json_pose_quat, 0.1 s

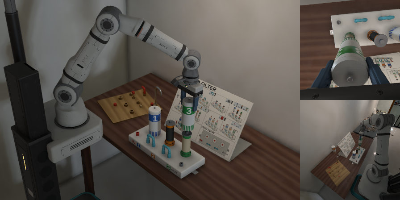R 409 -417 315, -1 1 -100, 1 100 0, 59. Base. Camera -796 -1515 1375, 56 63 -54, 75 -67 0
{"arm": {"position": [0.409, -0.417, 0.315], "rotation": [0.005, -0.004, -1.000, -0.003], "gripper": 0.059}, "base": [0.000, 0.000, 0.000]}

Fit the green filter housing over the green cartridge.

{"arm": {"position": [0.409, -0.417, 0.313], "rotation": [0.006, -0.004, -1.000, -0.002], "gripper": 0.049}}
